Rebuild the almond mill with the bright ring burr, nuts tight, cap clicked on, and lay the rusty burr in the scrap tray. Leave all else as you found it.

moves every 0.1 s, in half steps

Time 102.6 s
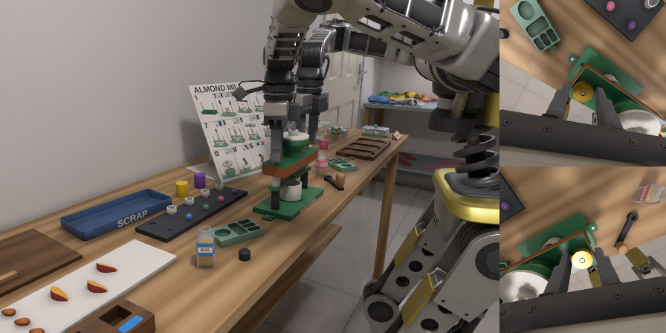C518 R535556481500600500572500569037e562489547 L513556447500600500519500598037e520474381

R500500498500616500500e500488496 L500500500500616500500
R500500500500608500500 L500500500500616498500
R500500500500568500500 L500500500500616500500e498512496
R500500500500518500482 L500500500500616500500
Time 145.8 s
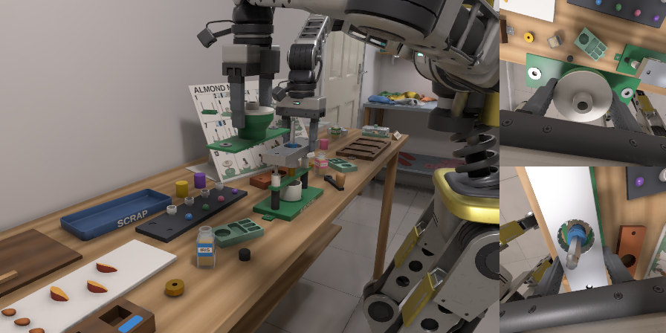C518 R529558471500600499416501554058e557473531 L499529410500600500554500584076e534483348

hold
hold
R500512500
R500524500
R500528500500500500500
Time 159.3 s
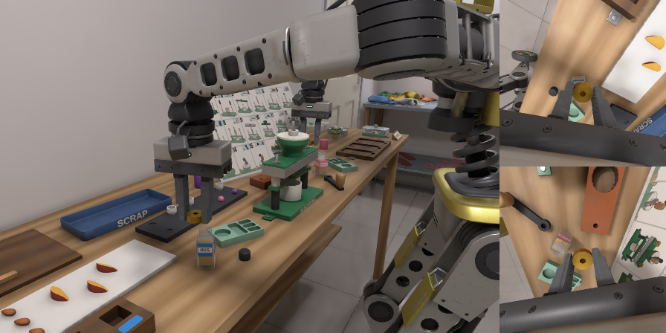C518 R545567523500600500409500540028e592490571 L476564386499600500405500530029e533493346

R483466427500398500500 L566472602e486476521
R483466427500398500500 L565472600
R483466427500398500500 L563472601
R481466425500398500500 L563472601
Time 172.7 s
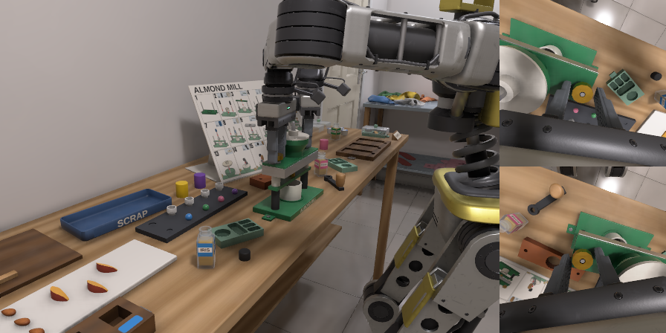C518 R535557481500600500506500400037e562486546 L513557447500600500466500406037e517492376

R500500500500384500500 L500500500500384500500
R500500500500384500500 L500500500500384500500
R500500500500392500500 L500500500500384500500
R500500500500430500500 L500500500500384500500e500494504
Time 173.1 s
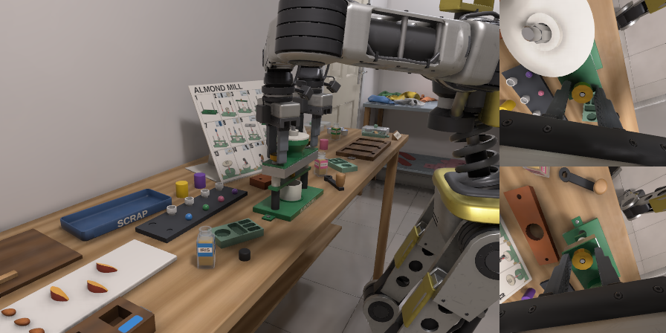C518 R535557481500600500575500434037e562488547 L513557447500600500549500413037e517491376

R500500500500482500482 L500500500498384500500
R500500500500544500500e500492496 L500500500498384500500
R500500500500592500500 L500500500500384502500
R500500500500612500500 L500500500500384502500e502490498
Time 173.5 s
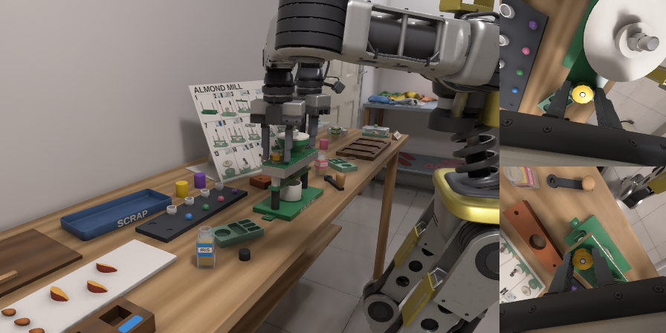C518 R535557481500600500544500410029e562487546 L513557447500600500598500480037e517490376

R500500500500616500500 L500500500500384500500
R500500500500616500500e500488496 L500498500500382500500
R500500500500616500500 L500500500500382500500
R500500500500616500500 L500500500500384500500
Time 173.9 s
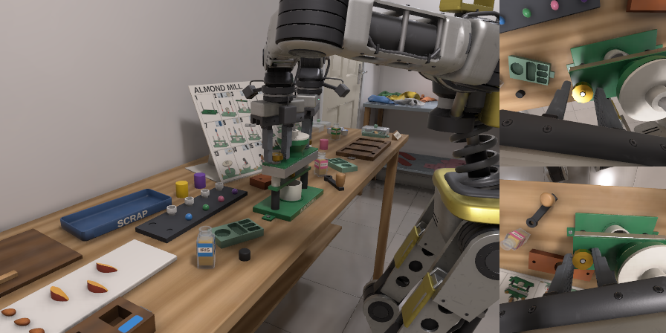C518 R535557481500600500471500404029e562485546 L513557447500600500585500553037e517488376

R500500500500616500500e502488498 L500500500498384500500e500490504
R500500500500616500500 L500500500498384500500
R500500500498618500500 L500500500500384502500
R500500500498618500500e502486496 L500500500500384502500
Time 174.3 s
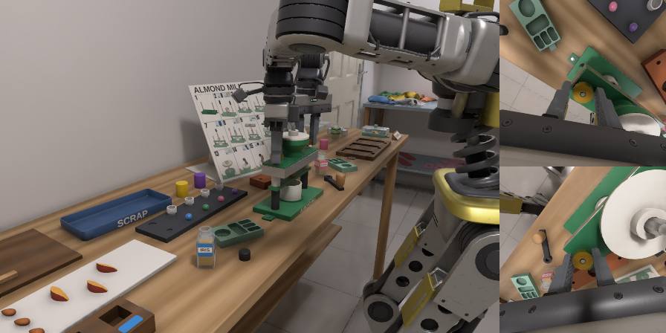C518 R535557481500600500405500470029e562483545 L513557447500600500505500600037e517487377

R500500500500616500500 L500500500500384500500
R500500502500616500500 L500500500500384500500e502486504
R500500502500616500500 L500500500500384500500
R502500502500616500500 L500500502500384500500
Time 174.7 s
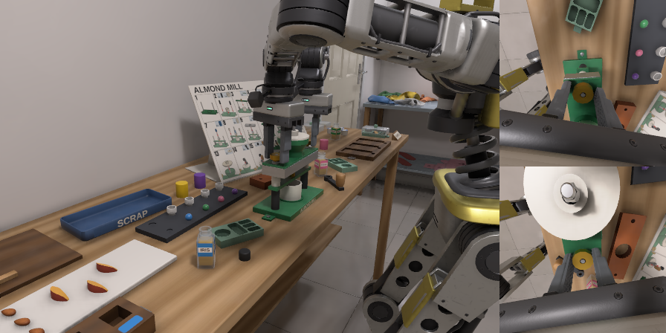C518 R535557481500600500410500543029e562480544 L513557447500600500435500576037e518485377

R502500500500616500500e501482494 L500500500498392500500
R502500500500616500500 L500500500498432500500
R502500500500616500500 L500500500500482500482
R502500500500616500500 L500500500500542500500
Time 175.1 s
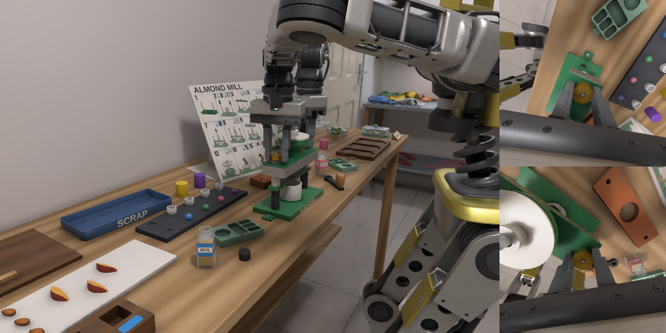C518 R535557481500600500484500599029e562477543 L513557447500600500408500539027e518484378

R502500500500616500500e501480492 L500500500500590500500
R502500500500618500500 L500500500500612500500
R502500500498618500500 L500500500500616500500
R502500500498616500500e503480490 L500500500500618498490
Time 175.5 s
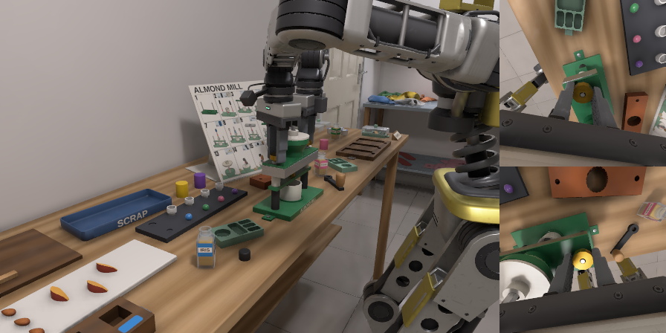C518 R535557481500600500565500576029e563473541 L513557447500600500465500594027e517486377

R502500500498616500500 L500500500500618498500
R502500500500616500500 L500500500500616498500e500504498
R502500500500608500500 L500500500500616498500
R502500500500568500500 L500500500500616498500
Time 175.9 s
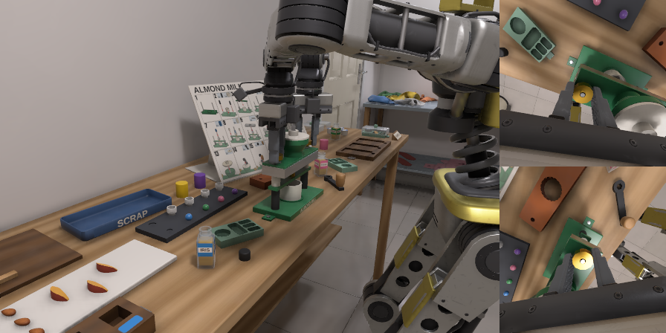C518 R535557481500600500600500508029e563469538 L513557447500600500549500587027e517487377

R502500500500518500510 L500500500500616498500
R502500500500456500508 L500500500500616498500e500504496
R500500500500408500500 L500500500500616498500
R498500500500388500500 L500500500500616498500
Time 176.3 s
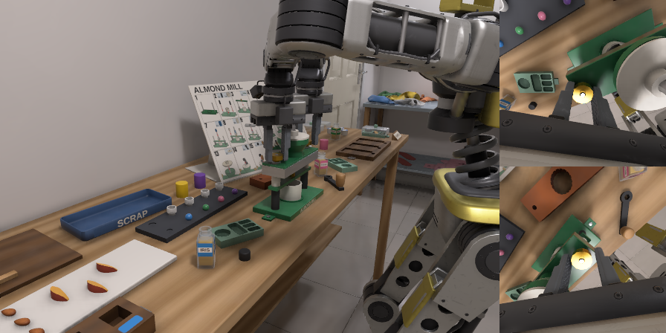C518 R535557481500600500589500546037e563470539 L513557447500600500598501520027e517489376

R498500500500384500500e499516512 L500500500500616498500
R500500500500384500500 L500500500500618498500
R500500500500384500500 L500500500500618498500e500500500
R500502498500384500500 L500500500500616498500
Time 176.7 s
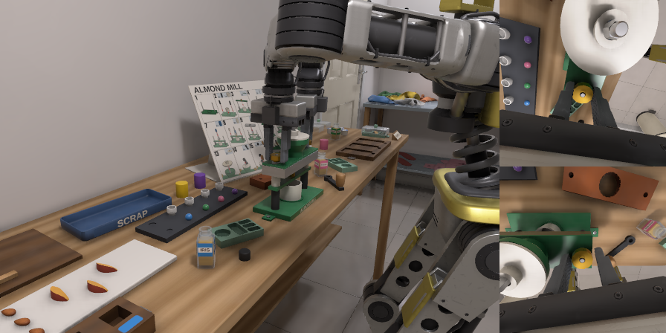C518 R535557481500600500523500597037e563474542 L513557447499600500579501439027e517490376

R500500500500384500500 L500500500500616498500
R500500500500384500500 L500500500500616498500
R500500500500384500500e501510508 L500500500498616498500
R500500500500384500500 L500500500498616498500
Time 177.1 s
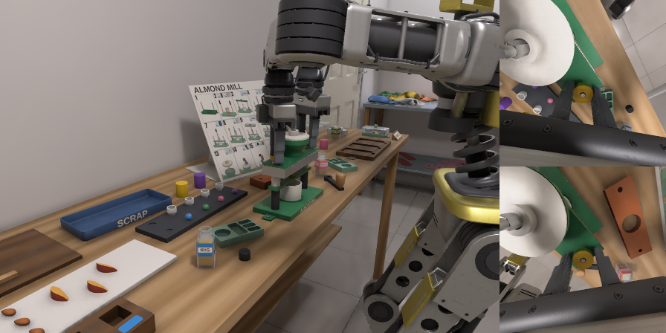C518 R535557481500600500442500581037e562478543 L513557447500600500506500400027e517492376

R498500500500384500500 L500500500498616498500e500498500
R498500500500384500500 L500500500498616498500
R500500500500384500500e498510504 L500500500498618498500
R500500500500384500500 L500500500500618500500
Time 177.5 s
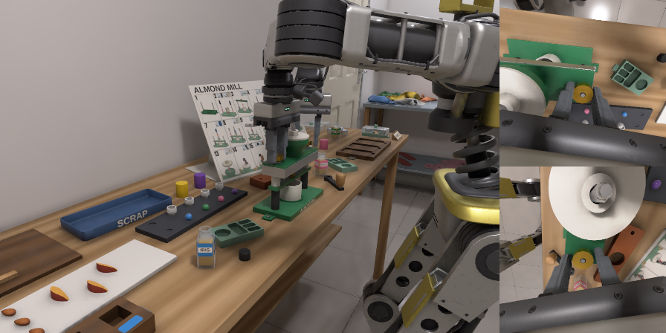C518 R535557481500600500400500509037e562481544 L513557447500600500428500431027e517492376

R500502500500392500500 L500500500500608500500
R500502500500432500500 L500500500500568500500
R500500500500474500500 L500500500500526500500
hold
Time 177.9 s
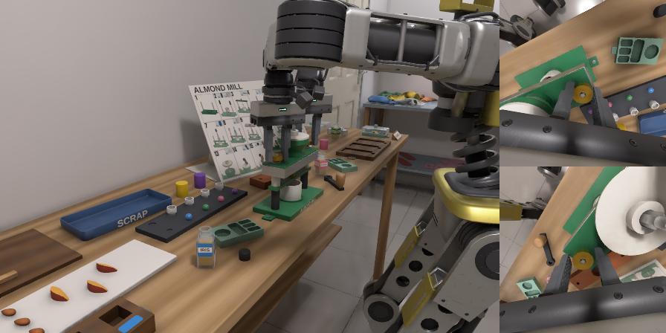C518 R535557481500600500405500468037e562483545 L513557447500600500406500466027e517493376

hold
R500500500500454500500
R500500500500404500500e500504502 L500500500500492500510
R500500500500386500500 L500500500500452500500
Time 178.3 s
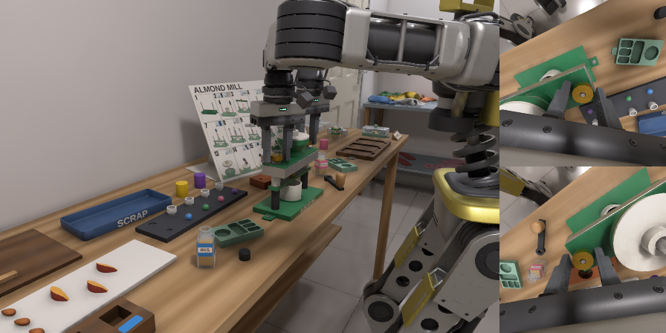C518 R535557481500600500428500430037e562484545 L513557447500600500408500460037e517493376

R500500500500384500500 L500500500500410500500
R500500500500384500500 L500500500500388500500e500494504
R500500500500384500500 L500500500500384500500
R500500500500384500500e500504502 L500498500500384500500
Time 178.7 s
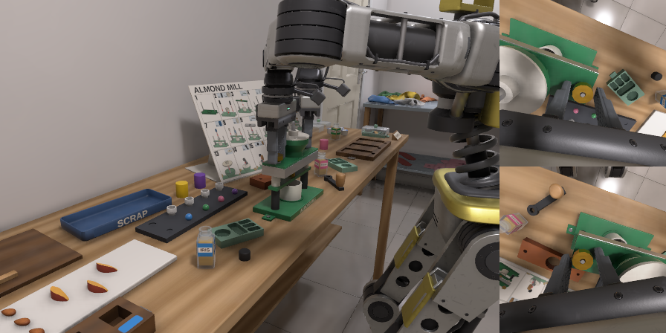C518 R535557481500600500506500400037e562486546 L513557447500600500466500406037e517492376

R500500500500384500500 L500500500500384500500
R500498500500384500500 L500500500500384500500
R500500500500392500500 L500500500500384500500e500492504
R500500500500430502500 L500500500500384500500
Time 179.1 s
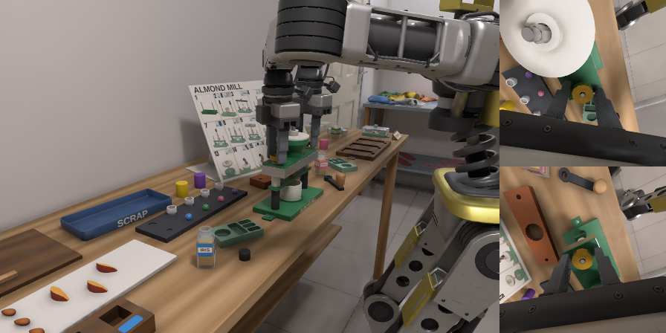C518 R535557481500600500575500434037e562488546 L513557447500600500549500413037e517491376

R500500500500482502482 L500500500500384502500
R500500500500544500500 L500500500498382500500
R500500500500592498500e500490496 L500500500500382500500e502490500
R500500500500612500500 L500500500500384500500
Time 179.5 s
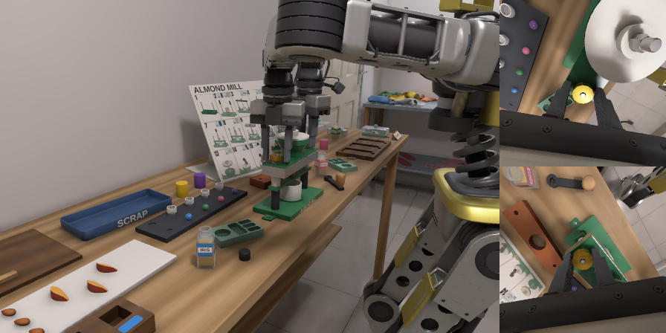C518 R535557481500600500544500410029e562487546 L513557447500600500598500481037e517490376

R500500500500616500500 L500500500500384500500
R500500500500616500500 L500500500498384500500
R500500500500616500500e500488498 L500500500498384500500e502490500
R500500500498616500500 L500500500500384502500
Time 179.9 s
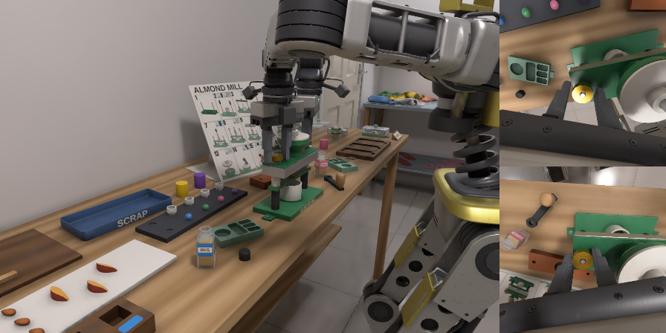C518 R535557481500600500461500408029e562485546 L513557447501600500579500562037e517489377

R500500500498616500500 L500500500500384502500
R500500500498616500500e502488498 L500500500500384500500
R500500500498618500500 L500500500500384500500
R500500500498618500500 L500500500500384500500e502486502
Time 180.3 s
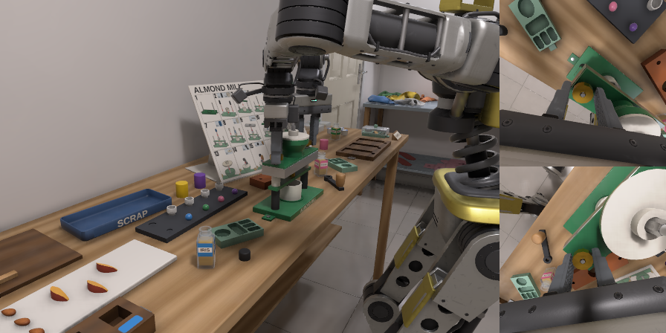C518 R535557481500600500405500470029e562483545 L513557447500600500505500600037e517488377

R500500500498616500500 L500500500498384500500
R500500500500616500500e502486498 L500498500498384500500
R500500502500616500500 L500500500500384500500
R502500502500616500500 L500500500500384502500
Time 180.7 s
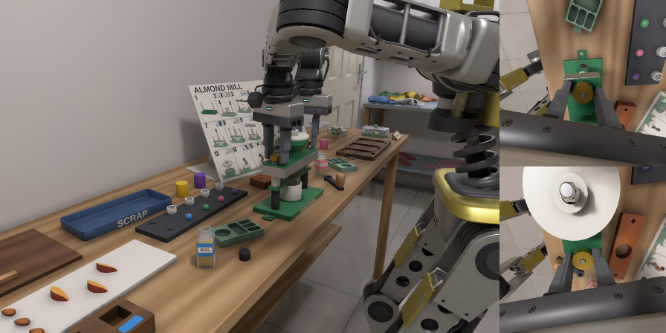C518 R535557481500600500415500552029e562481544 L513557447500600500428500569037e518485377

R502500502500616500500e501484494 L500500500500392500500
R502500500500616500500 L502500502500432500500
R502500500500616500500 L500500500500482500482
R502500500500616500500e501482492 L500500500500544500500
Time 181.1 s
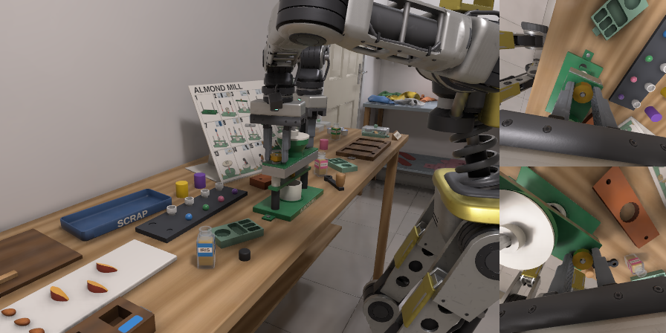C518 R535557481499600500484500599029e562478543 L513557447500600500408500540027e518484377

R502500500500616500500 L500500500500590500500
R502500500500616500500 L500500500500612500500
R502500500498618500500 L500500500500616500500
R502500500498618500500e503478490 L500500500500616500500e500502500
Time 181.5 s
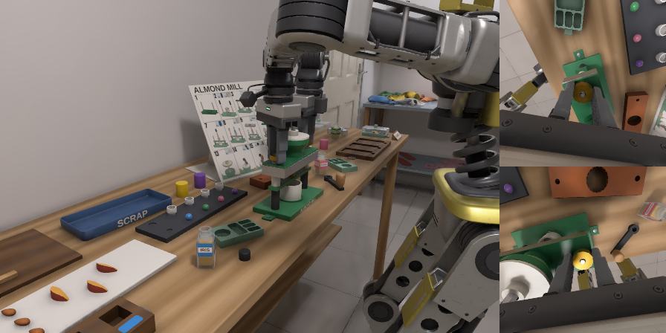C518 R535557481499600500556500583029e562474541 L513557447500600500456500590027e517487377

R502500500498616500500 L500500500500616500500
R502500500498616500500 L500500500500616500500
R502500500498608500500 L500500500500616500500
R502500500500568500500 L500500500500616498500
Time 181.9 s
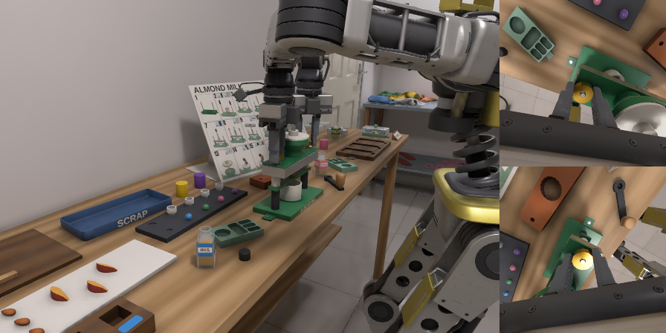C518 R535557481500600500600500508029e563470539 L513557447500600500548500587027e517488377

R502500500500518500510 L500500500500618498500e500502498
R502500500500456500508 L500500500500618500500
R500500500500408500500e499512508 L500500500500616500500
R498500500500388500500 L500500500500616500500
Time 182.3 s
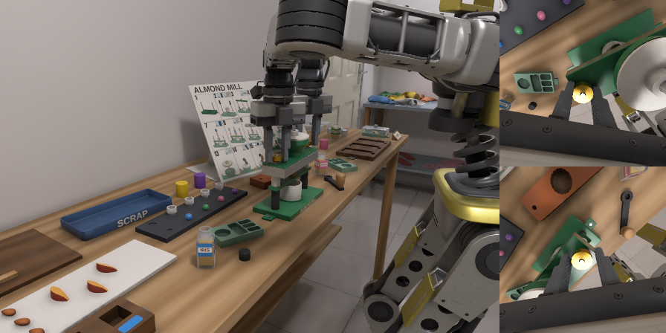C518 R535557481500600500589500546037e563471540 L513557447500600500598500520027e517489376

R500500500500384500500 L500500500500616498500
R500500500500384500500 L500498500500616498500
R500500500500384500500 L500498500500616498500e500502500
R500500500500384500500 L500498500500616498500
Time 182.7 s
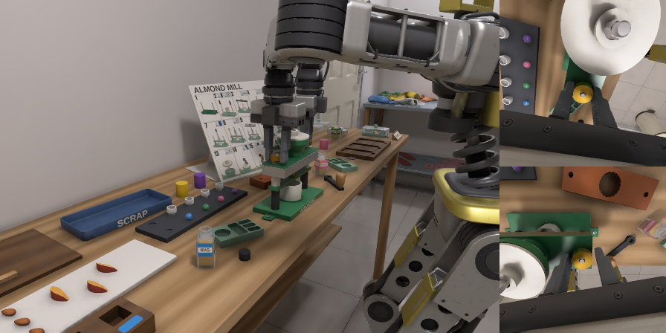C518 R535557481500600500524500597037e562475542 L513557447499600500579500439027e517490376

R500500500500384502500e498512504 L500498500500616498500
R500500500500384502500 L500498500500616498500
R500500500500384500500 L500498500500618498500
R500500500500384500500 L500498500500618498500e500500500
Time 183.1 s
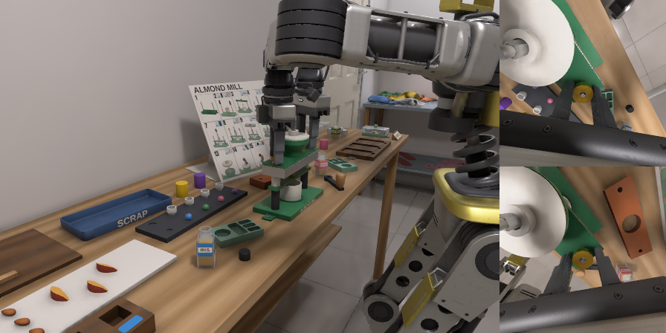C518 R535557481500600500451500587037e562479544 L513557447499600500516500401027e517492376

R500500500500384500500 L502498500500616498500
R500500498500382500500 L502498500500616498500
R500500500500384500500e498510500 L500498500500616498500
R500500500500384500500 L500498500500616498500
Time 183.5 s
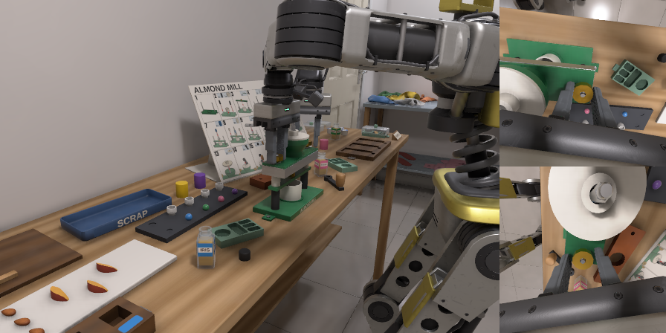C518 R535557481500600500400500509037e562482545 L513557447500600500428500430027e517493376

R500500500500392500500 L500498500500608500500
R500500500500432500500 L500498500500570500500
R500500500500474502500 Le500492504
hold
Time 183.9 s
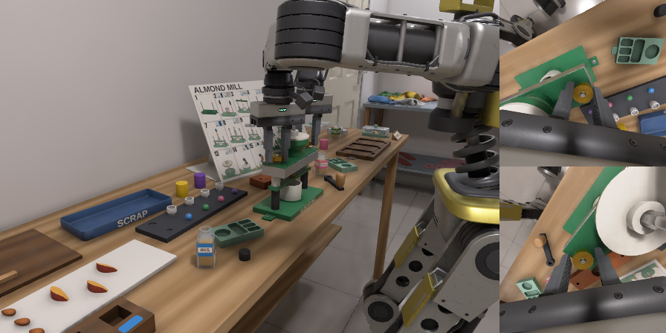C518 R535557481499600500405499468037e562483545 L513557447500600500406500465027e517493376

L500498500500500500500
R500500500500494500500
R500500500500454500500
R500500500500410500500e500504502 L500498500500492500510
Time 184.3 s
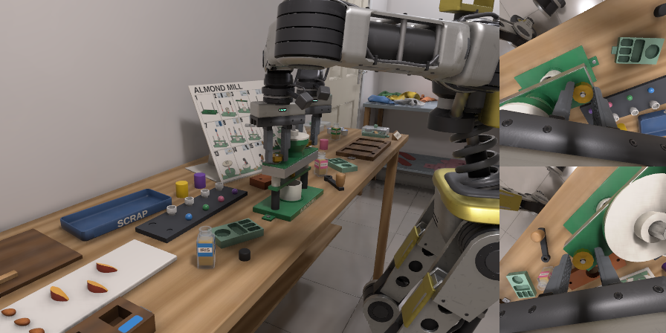C518 R535557481499600500415499447037e562484545 L513557447500600500406500465027e517493376

R500500500500388500500 L500498500500452500500
R500500500502384500500 L500498500500410500500
R500500500502384500500 L502500498500388500500
R500500500500384500500e500506502 L502502498500384500500
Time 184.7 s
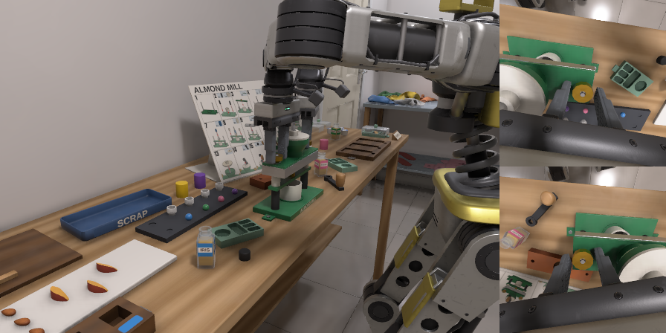C518 R535557481500600500484500401037e562486546 L513557447500600500447500415037e517492376

R500500500500384500500 L500502500498384500500
R500500500500384500500 L500500502498384500500e500488502
R500500500500384500500 L500500500500384500500
R500500500500390500500 L500498500500384500500
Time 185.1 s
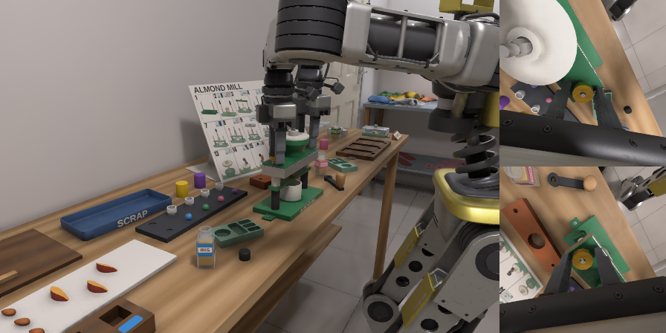C518 R535557481500600499564500423037e562488546 L513557447500600500530500404037e517491376

R500500500502430500500 L500500500500384500500
R500500500500482500482e500494498 L500500500500384502500
R500500500500544500500 L500500500500384502500
R500500500500592500500 L500500500500384500500e500492504
